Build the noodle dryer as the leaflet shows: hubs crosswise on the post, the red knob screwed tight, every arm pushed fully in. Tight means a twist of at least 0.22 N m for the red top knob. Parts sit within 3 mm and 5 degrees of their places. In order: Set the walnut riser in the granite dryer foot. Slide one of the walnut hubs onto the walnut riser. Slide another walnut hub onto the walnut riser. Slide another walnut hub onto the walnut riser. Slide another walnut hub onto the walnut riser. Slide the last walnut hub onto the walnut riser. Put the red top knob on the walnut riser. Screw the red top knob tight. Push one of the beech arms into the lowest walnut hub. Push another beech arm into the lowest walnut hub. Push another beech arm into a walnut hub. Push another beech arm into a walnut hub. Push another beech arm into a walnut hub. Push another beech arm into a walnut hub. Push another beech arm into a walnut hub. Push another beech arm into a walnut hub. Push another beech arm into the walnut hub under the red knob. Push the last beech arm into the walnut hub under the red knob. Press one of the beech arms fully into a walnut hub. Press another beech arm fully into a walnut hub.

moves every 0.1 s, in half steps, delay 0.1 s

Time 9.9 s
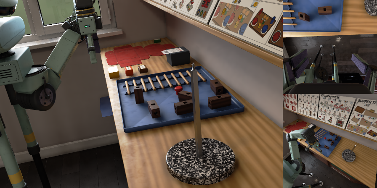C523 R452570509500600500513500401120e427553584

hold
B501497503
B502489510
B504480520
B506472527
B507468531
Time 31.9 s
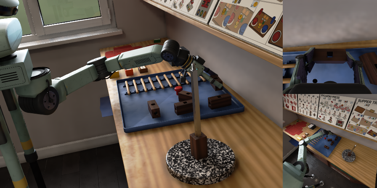C523 R566623554574567505507500400083e441602587

R471424414498496502500
R469426406498496502500
R467426402498496502500
R465428400498496500500
R467432402498496500500e532452460
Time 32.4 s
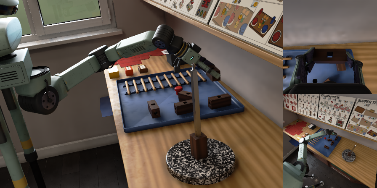C523 R558602529573568507511499401083e448587580

R469434402e536454452
R469434402496498502500
R469430398496496500500
R469430398496496500500
R471432400496496500500
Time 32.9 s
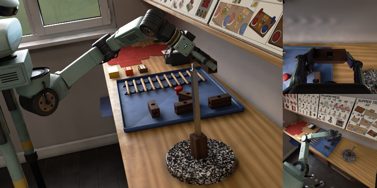C523 R549584502573568508515496401083e457572565

R471432398496496500500
R473434400496498498500e527454422
R473432398494498498500e537478414
R473434396494498498500e535480404
R473438396496496498500e521466400
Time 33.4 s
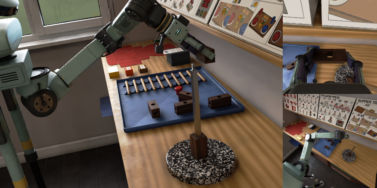C523 R541565474573568507517491402083e466562543

R471438394496494498500e509454394
R467446394502488498500e499452384
R465458398508486498500e491458374
R463478410512484500500e493478378
R463496430514484500500e495496394
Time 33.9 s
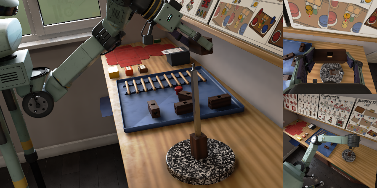C523 R533552446572568516527494404083e466551510

R472508458510490500500e499502436
R484510482504496500500
R492508494
R496506498500500502500
hold
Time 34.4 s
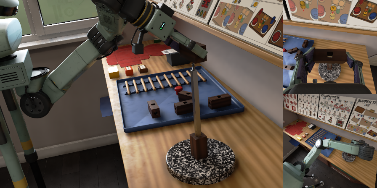C523 R528553438570567525534499406083e466552502

hold
hold
R500512500
R500524500500500498500
R502534500
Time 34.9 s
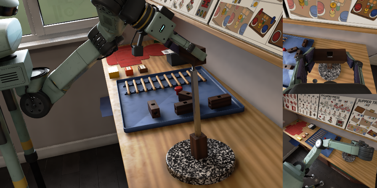C523 R528556438570567525534499406083e467553503

R500538500
R500544500
R500548500
R500546500500496502500
R500538500500492502500
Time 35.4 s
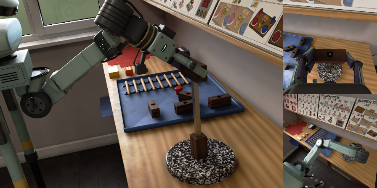C523 R528568438570566526535499406083e470558506

R498522500500486502500
R500508500500484500500
R498500500500490500500
R498500500500496500500
hold
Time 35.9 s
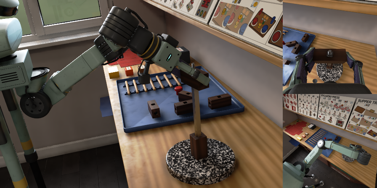C523 R528571437567567532543500410083e470558502

hold
R498500500500512500500
R498500500500524500500
R498500500500530500500
R500498500500526500500
R498498500500518500500
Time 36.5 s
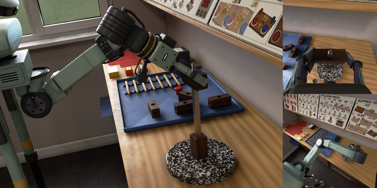C523 R528571437572566520527500404083e471559511

R498498500
R498498500500502500500
hold
R498498500500500500500
R498502500500490500500
R500510500500482500500
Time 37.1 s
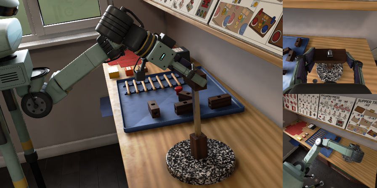C523 R528571437572567519526500403083e471559510

R500522500500484500500
R500532500500490500500
R500554500
R500572500
R500580500
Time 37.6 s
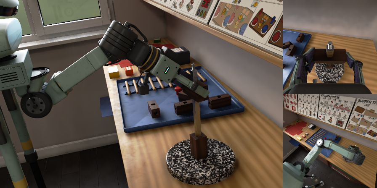C523 R528583437570566525534500406083e473563509

R500580500e520542510
R500582500
R500582500
R500568500
R500552500
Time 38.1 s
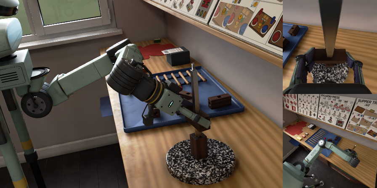C523 R528605437570566525534500406083e478573512

R500534500
R498522500500500500518
R500510500
hold
hold
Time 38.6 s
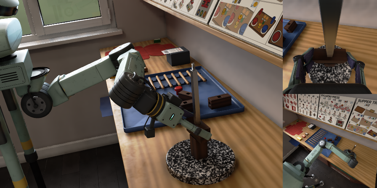C523 R528610437570566525534500406097e478576512

hold
hold
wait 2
R488492496
R474486492
R464484492498500502500e494484494
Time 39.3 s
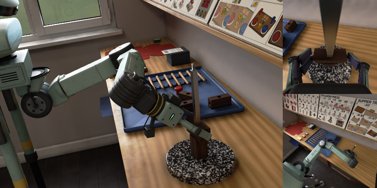C523 R526609437570567525534500406101e478574511

R460488498496496504500e490472496
R452494510490484508500e492480502
R442504523484472514500e494484508
R438518539474456520500e490476522
R440526553468440524500e490478534
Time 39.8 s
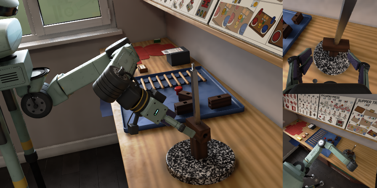C523 R513608439561574528548494412101e476568513

R447528562468430520500e492488538
R457526562472424516500e490486540
R467524560478422510500e494494536
R475522560482420508500e500506534
R481522562488418506500
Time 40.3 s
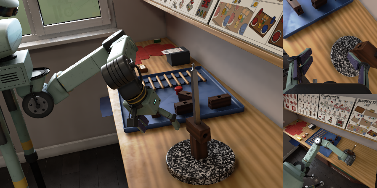C523 R501615455529589536592484464101e474566524

R489520562492416504500
R495518558496416504500
R499516558500414504500
R506512556504416504500
R512512556506414506500e492500526
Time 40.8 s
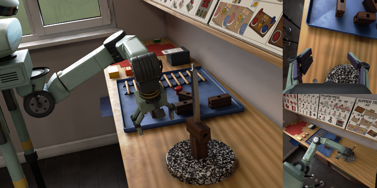C523 R499620471495591541590487541101e473569532

R516510556506416508500e492498526
R520508554504418510500e492502530
R524508554504416512500e494508530
R530508552504418514500e496514530
R534506552502418516500
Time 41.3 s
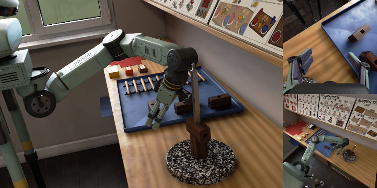C523 R504622486458587525534489593101e471570540

R540502552498416516500
R544502552494418516500
R550500554492416516500
R558498554490418516500
R564494553488420512500
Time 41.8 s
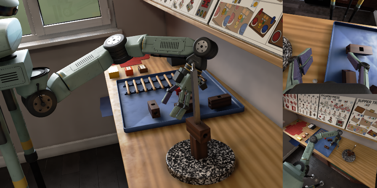C523 R516622501442579479458493590101e469578552

R570492553486420510500
R578490555486418508500
R586490555484418504500
R594486557486418500500
R598486557488420498500
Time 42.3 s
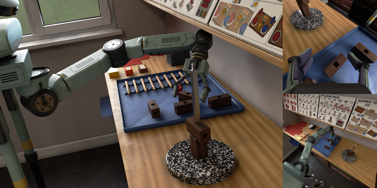C523 R537620516472568433407497536101e463584563

R598490549492426496500
R588498539494440496500
R574508527498456496500
R550514512500474496500
R526514500
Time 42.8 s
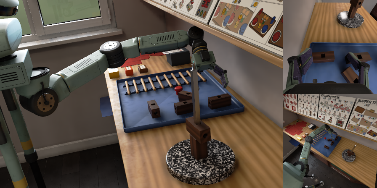C523 R559619527513564424402499482101e461586566

R512510498502498498500
hold
hold
R500500498
hold
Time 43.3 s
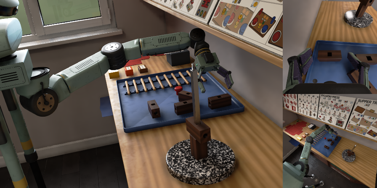C523 R561621527516564425402500479101e462586566

hold
R502512496
R502524490500498500500
R502534486
R502536486
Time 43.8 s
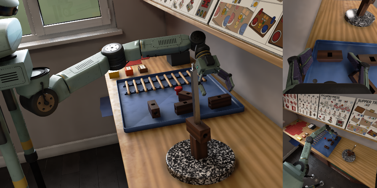C523 R562625525516564425402500479101e462588566

R504530488
R504522490500498500500
R502512496
hold
R500500500
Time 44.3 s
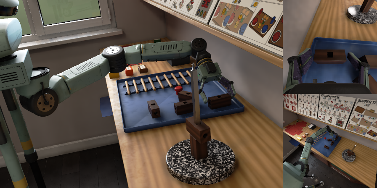C523 R563631524517564425403500478101e462590567

R500500500500500500470
R500498500
hold
hold
hold
hold
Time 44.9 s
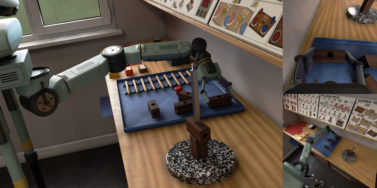C523 R563630523517564425403500478084e462590567

hold
hold
hold
hold
R500488500
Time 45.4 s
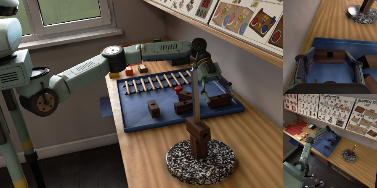C523 R563630523517564425403500478083e462590567

R496474498500500498500
R486462488502500494500
R474458476504502490500
R456452458508502482500
R441444439512504472500
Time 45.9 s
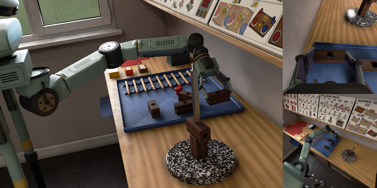C523 R559622520520565427403506478083e454582573

R429434427512504468500
R429430421512502472500e434444529
R435424417510502480500e458470518
R445418420506500488500e482490508
R453410420504498496500e502496496
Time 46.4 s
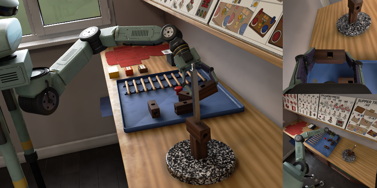C523 R541604499535567434407531482083e439569580

R457408420504494500500e520500486
R461406418502494504500e530494474
R469406422498494510500e534480462
R473402418494494514500e540472448
R477404418494496516500e549478440
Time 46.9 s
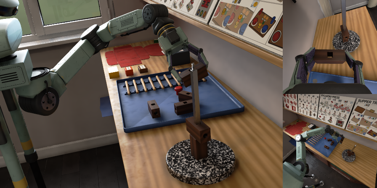C523 R531578477536569437407528477083e447565571

R479404414490498518500e551476430
R485408414488500518500e553480422
R489414408486498520500e551484416
R495428404484494520500e541478416
R501456410486490514500
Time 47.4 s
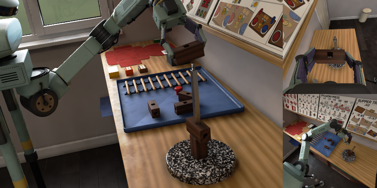C523 R527554453525568431404508473083e460559550

R503480422488488508500
R504502450492492504500
R504512476496496502500
R504512490
hold
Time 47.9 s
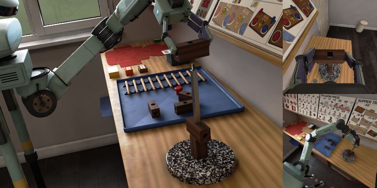C523 R528551438526565428406500466083e463557543

hold
hold
hold
hold
R500512502
R500524502
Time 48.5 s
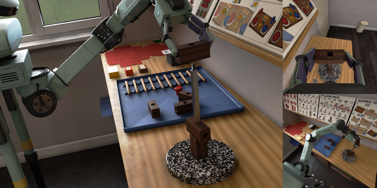C523 R528552438526565428406500466083e463557544

R502532502
R500536500
R500542500
R500548500
R500562500
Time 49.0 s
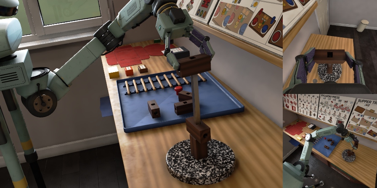C523 R528563438526564428406500466083e463562548

R500576500
R500582502e506540526
R500582500
R500584500
R500580502
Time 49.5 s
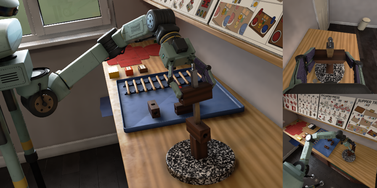C523 R528585438526564428406500466083e464571555

R500568502
R500550500
R500532500
R500522500500500500518
R500512500
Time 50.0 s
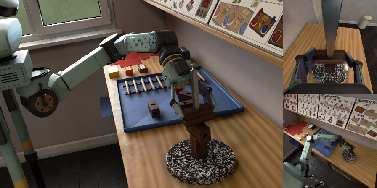C523 R528597438526564428406500466085e464576557

hold
hold
hold
hold
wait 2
R496492512
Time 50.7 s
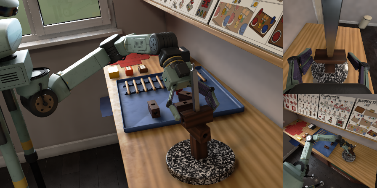C523 R528598438526564428406500466101e464576557

R490484526
R488480542e482504530
R488480554e476508538
R491484576500496500500e464510552
R493488600498494500460
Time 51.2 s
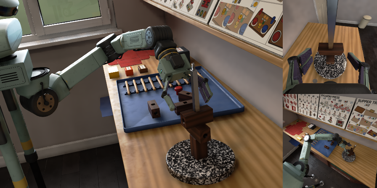C523 R525593451527564428406500465101e458577567

R495496616498492500460
R499506622498490500460
R503512626498488500460
R505514624496486500461e433542559
R507518624496486500500e434546553
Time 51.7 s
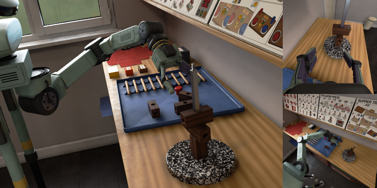C523 R524594484535562430411500455071e439585585

R507524624498486500500e436544545
R507526620498484498500
R507528624496484498500
R507532622496484498500
R509538620498484498500
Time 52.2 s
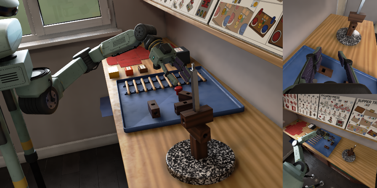C523 R526602518547558434418500442050e421597596

R511544614498484498500
R513550608498484498500
R513556584498488498500e472552506
R514556554500492498500e484546502
R512544526
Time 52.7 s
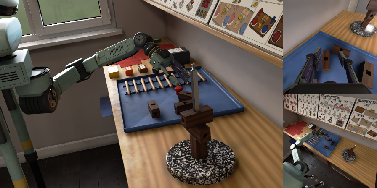C523 R529615543555556438426500433050e411610599

R506528510500498500500
R504514502
hold
hold
hold
R502510496
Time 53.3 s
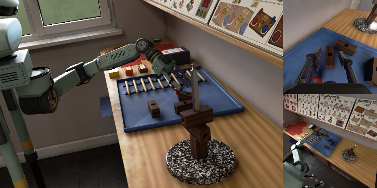C523 R530619544556556439426500433050e411612598

R506520494
R508528490
R510532490500498500500
R510532488
R508532488
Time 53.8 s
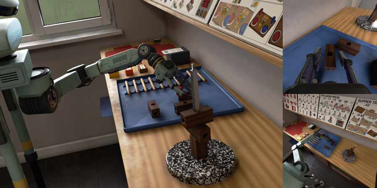C523 R532627542556556439427500432050e412615598

R508528490
R506520494
hold
hold
R500500500500498500469
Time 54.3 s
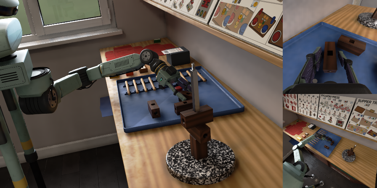C523 R533631540556556439427500432050e413617597

hold
hold
hold
hold
hold
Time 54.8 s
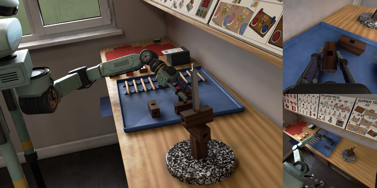C523 R533631540557556440427500431031e412617597

hold
hold
hold
hold
R500486500
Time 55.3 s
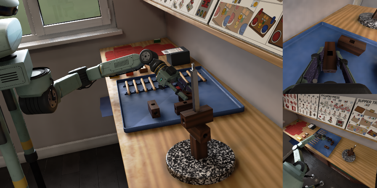C523 R533631540557556440427500431031e412617597

R502468500
R504444502502502500500
R508426498
R510408480502502498500
R510392456504504498500
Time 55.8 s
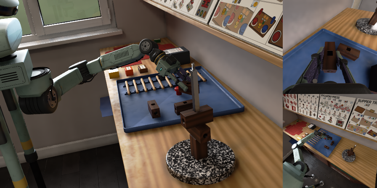C523 R535615539556556440426501432031e417606597

R505392432502508498500e546440484
R501398416500510498500
R497406404498512498500
R495412400496514498500
R493416396496514498500
